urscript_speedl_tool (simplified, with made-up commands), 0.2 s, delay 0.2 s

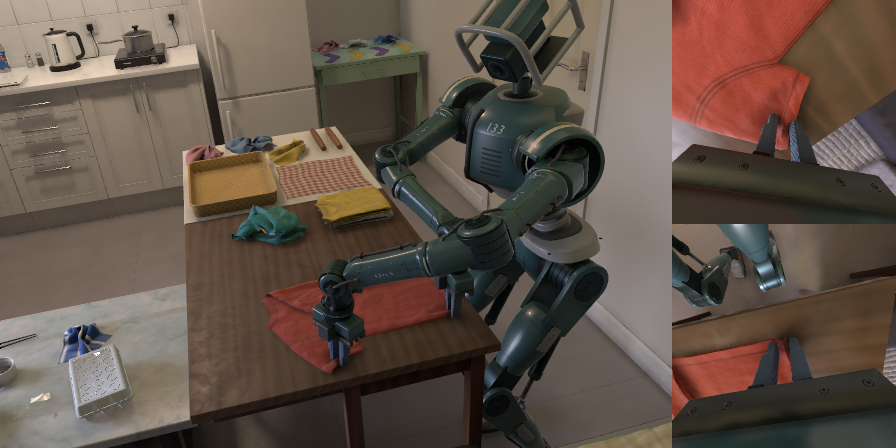R 205 863 1125, -1 100 5, 24 5 -97, 16. L -66 863 984, -5 100 3, 71 6 -70, 18. Base. Camera 1656, -4 48 88, 100 9 0

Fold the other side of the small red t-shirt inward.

right: speedl(in_tool([0.002, -0.013, -0.004, 0.00, 0.00, 0.00]), a=5)
right: rq_move(236)
left: speedl(in_tool([0.003, -0.009, 0.000, 0.03, -0.02, 0.00]), a=5)
left: rq_move(233)
set_base([0.000, 0.000, 0.00])
